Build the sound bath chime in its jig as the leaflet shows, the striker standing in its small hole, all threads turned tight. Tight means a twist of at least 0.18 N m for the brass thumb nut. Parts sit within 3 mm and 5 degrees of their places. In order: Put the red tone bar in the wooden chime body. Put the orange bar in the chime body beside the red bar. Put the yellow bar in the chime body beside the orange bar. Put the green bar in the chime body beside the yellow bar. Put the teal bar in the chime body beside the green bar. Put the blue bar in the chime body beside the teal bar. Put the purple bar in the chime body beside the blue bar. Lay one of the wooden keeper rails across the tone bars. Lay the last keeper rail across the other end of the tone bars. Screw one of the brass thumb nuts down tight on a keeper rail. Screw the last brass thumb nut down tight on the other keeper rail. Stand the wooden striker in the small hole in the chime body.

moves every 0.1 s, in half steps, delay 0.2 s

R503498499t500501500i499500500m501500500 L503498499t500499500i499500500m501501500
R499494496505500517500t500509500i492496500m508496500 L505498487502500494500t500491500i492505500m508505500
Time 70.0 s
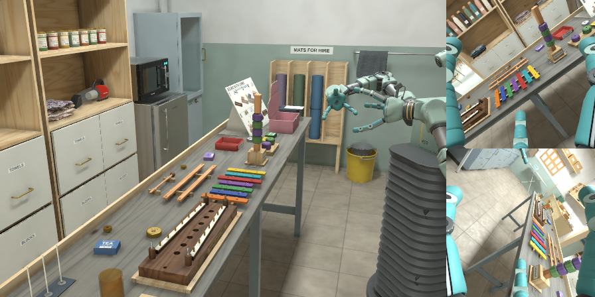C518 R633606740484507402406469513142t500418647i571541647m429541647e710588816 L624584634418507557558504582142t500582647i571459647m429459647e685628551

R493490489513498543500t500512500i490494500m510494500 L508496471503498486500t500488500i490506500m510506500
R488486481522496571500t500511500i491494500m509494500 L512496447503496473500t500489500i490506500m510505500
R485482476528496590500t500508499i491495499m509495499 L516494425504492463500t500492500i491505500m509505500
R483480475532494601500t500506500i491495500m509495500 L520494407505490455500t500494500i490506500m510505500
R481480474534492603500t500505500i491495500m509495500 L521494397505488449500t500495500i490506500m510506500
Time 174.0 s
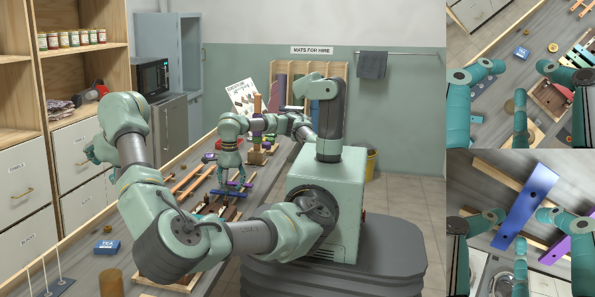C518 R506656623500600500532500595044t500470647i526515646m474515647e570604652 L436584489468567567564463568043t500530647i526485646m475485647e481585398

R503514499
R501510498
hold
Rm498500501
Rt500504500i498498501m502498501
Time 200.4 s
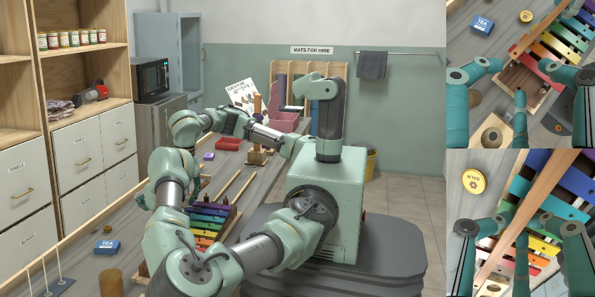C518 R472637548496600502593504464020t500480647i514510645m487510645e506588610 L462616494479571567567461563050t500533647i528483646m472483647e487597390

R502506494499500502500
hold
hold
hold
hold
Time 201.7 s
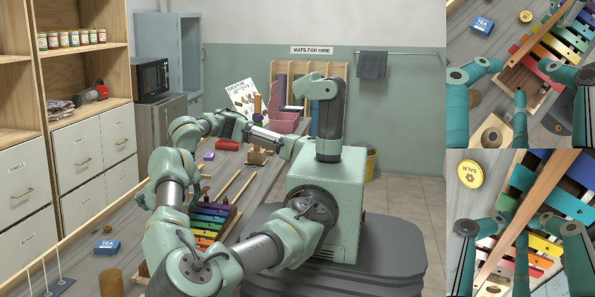C518 R471640545495600502593505464020t500480647i514510645m487510645e503591608 L462616494479571567567461563050t500533647i528483646m472483647e487597390

R501502498
R499504497503500499500
R497504497
hold
hold
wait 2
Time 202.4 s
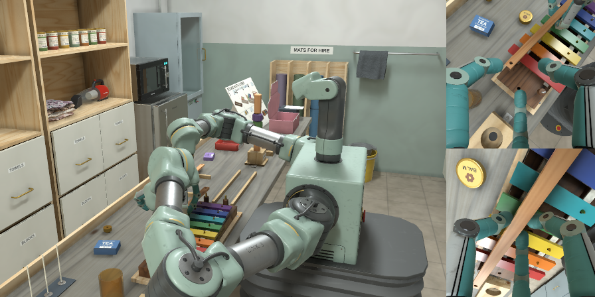C518 R471641545496600503593505464020t500480647i514510645m487510645e503591606 L462616494479571567567461563050t500533647i528483646m472483647e487597390

R504500501
R504504501
R502506501
R502508501
R502508501
R504508501
R504510501
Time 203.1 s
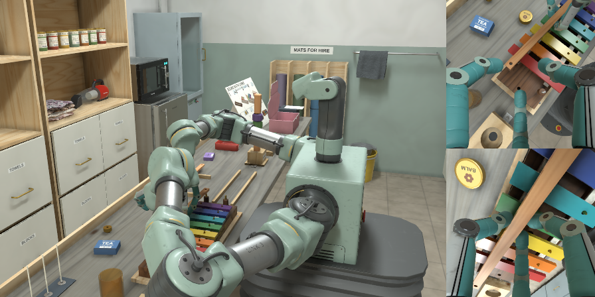C518 R471642545496600503593505464020t500480647i514510645m487510645e503592606 L462616494479571567567461563050t500533647i528483646m472483647e487597390

R504508501
R502506501
hold
hold
hold
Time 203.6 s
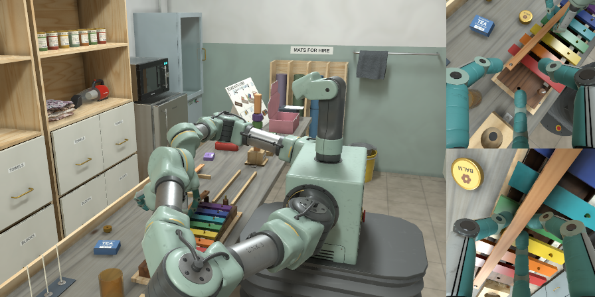C518 R471644545496600503593505464020t500480647i514510645m487510645e502593606 L462616494479571567567461563050t500533647i528483646m472483647e487597390

R504502501
R504506501
R504508501
R502508501t500505498i498497499m502497499
R502506501t500502500i499499500m501499500
Rt500499500i501500500m499500500
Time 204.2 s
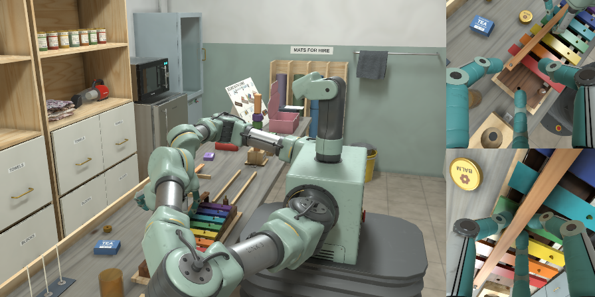C518 R471645545496600503593505464020t500480647i514510645m487510645e502594607 L462616494479571567567461563050t500533647i528483646m472483647e487597390

Rt500498500i502501500m498501500
Rt500497500i503502500m497502500
Rt500496500i504502500m496502500
hold
Rt500498499i503500500m496501500
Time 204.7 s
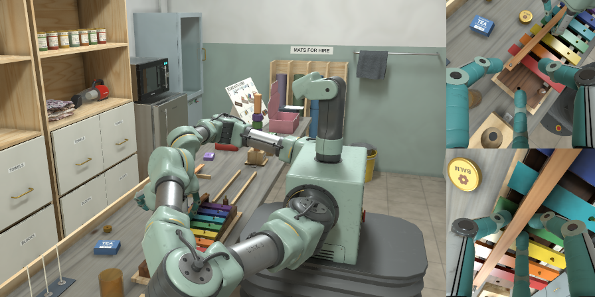C518 R471647545496600503593505464024t500478648i515512645m485511645e502595607 L462616494479571567567461563050t500533647i528483646m472483647e487597390

Ri503500501m496500501
Ri503500501
R503494503
R503476510i502500501
R503458522
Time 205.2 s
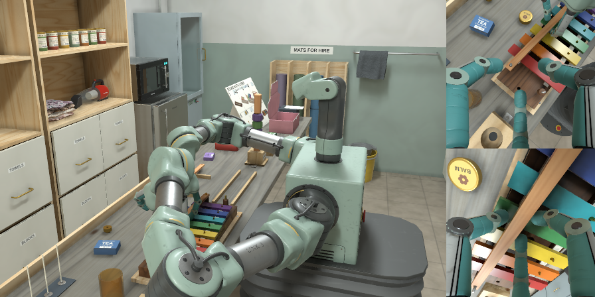C518 R471647545496600503593505464033t500475647i520513646m480513646e502595607 L462616494479571567567461563050t500533647i528483646m472483647e487597390

R500442549m499500500
R499438580
R497452609
R497472628498498499500
R498488639499498497500
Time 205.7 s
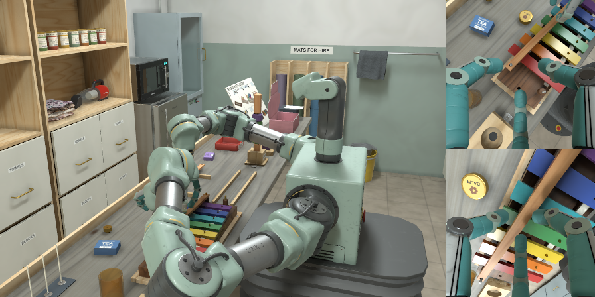C518 R470638553496600503593505464034t500475647i522513647m479513646e506589611 L462616494479571567567461563050t500533647i528483646m472483647e487597390

R496496643
R496498643
R496498643500498500500
R496498643498498499500
R496498643
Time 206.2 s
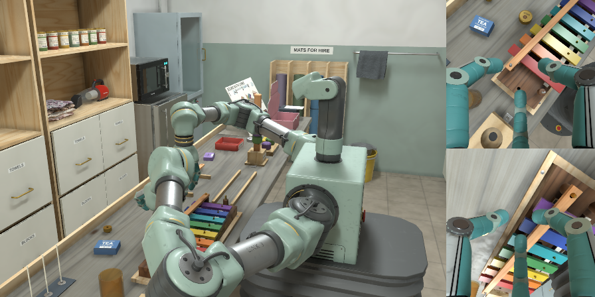C518 R469636580497600502593503464034t500475647i522513647m478513646e520587626 L462616494479571567567461563050t500533647i528483646m472483647e487597390

R496498643499498497500
R496498643
R496496643
R497498641
R497498641500498500500
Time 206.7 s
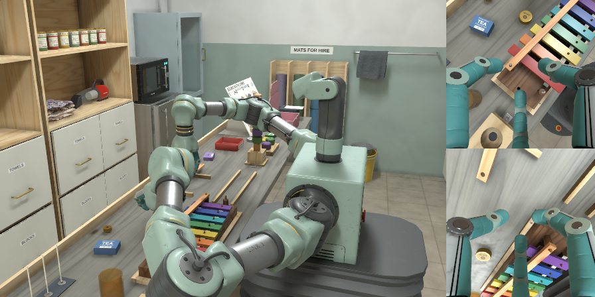C518 R468636606498600501594502466034t500475647i522513647m478513646e532587636 L462616494479571567567461563050t500533647i528483646m472483647e487597390

R495498640
R494498642501498498500
R496500638501498498500
R497512624
R499526606
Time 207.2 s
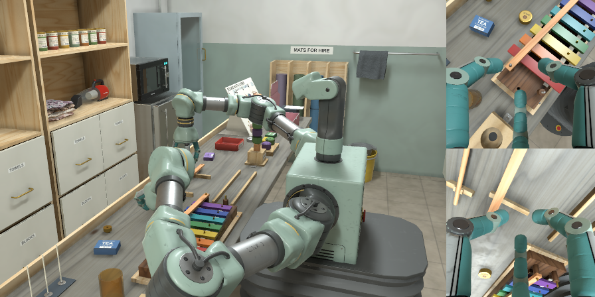C518 R466636637499600500594501467034t500475647i522513647m478513646e537586639 L462616494479571567567461563050t500533647i528483646m472483647e487597390

R500546578
R500560553
R500562530
R501556515
R502536505
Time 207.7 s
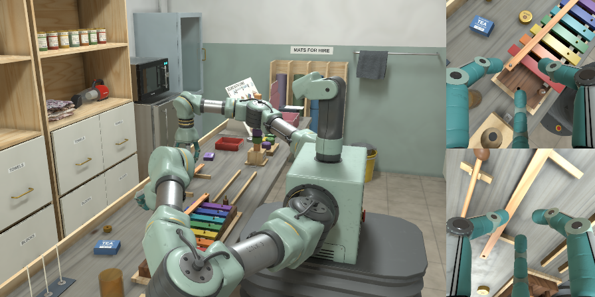C518 R466644656500600500594500467034t500475647i522513647m478513646e535589638 L462616494479571567567461563050t500533647i528483646m472483647e487597390

R502518501500500500500
hold
hold
hold
hold
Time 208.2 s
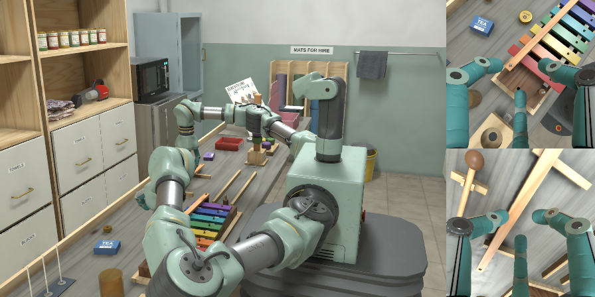C518 R465650657500600500595500467034t500475647i522513647m478513646e534594639 L462616494479571567567461563050t500533647i528483646m472483647e487597390

hold
R503496497
R504496495
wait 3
R499512497
R496524494500498500500
R494534492
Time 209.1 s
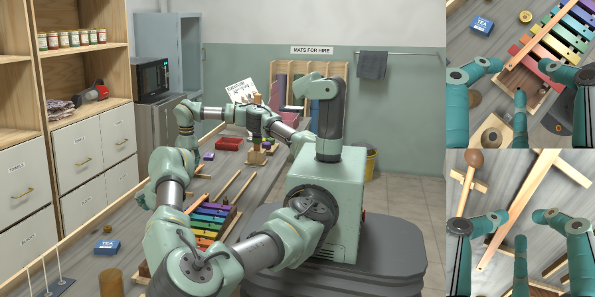C518 R466650656500600500595500467034t500475647i522513647m478513646e534594639 L462616494479571567567461563050t500533647i528483646m472483647e487597390

R494534492
R498528495
R501524498
R503520499
R503516499
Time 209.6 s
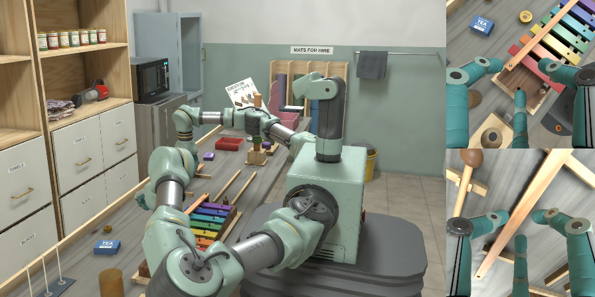C518 R464656655500600500595500468034t500475647i522513647m478513646e533597639 L462616494479571567567461563050t500533647i528483646m472483647e487597390

R503510499
hold
hold
Rt500504500i496498500m503498500
Rt500505500i495497500
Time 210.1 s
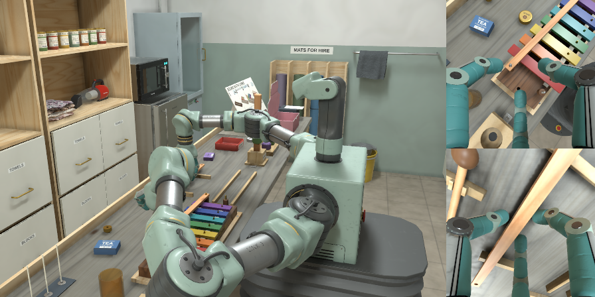C518 R464659655500600500595500468034t500475647i522513647m478513646e533599639 L462616494479571567567461563050t500533647i528483646m472483647e487597390

Rt500505500m504498500
Rt500505500i495497500m504498500
Rt500500499
Rt500502499i498498499m501499500
Rt500505498i495496497m504497498
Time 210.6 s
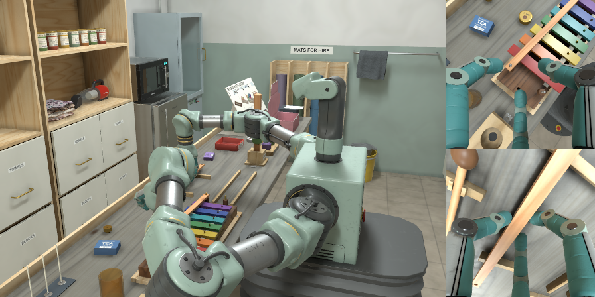C518 R464659655500600500595500468026t500479647i517511647m482511646e533599639 L462616494479571567567461563050t500533647i528483646m472483647e487597390

Rt500507498i495496497m504496498
hold
Rt500507498i497496498m503496498
Rt500506498
Ri498495498m502496498
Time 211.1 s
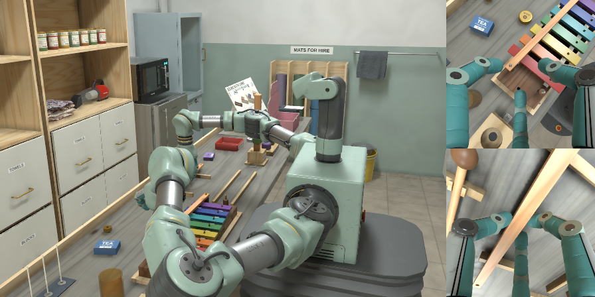C518 R464659655500600500595500468021t500480647i514510646m485510646e533599639 L462616494479571567567461563050t500533647i528483646m472483647e487597390

hold
hold
R503478499
R503458497i499495499m501496499
R503426492
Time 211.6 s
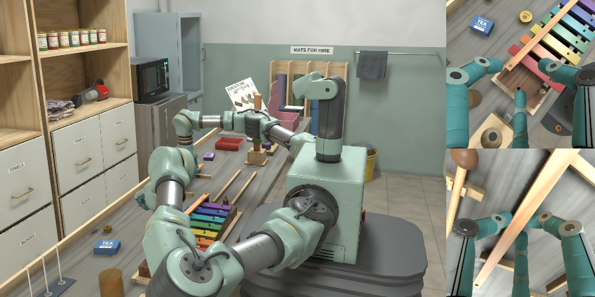C518 R464659655500600500595500468020t500480647i513509646m485510645e533599639 L462616494479571567567461563050t500533647i528483646m472483647e487597390

R505404487
R509388469
R515388446
R524414413500498500500e522462504
R532446386499498502500t500507497i500495499m500495499e530482513
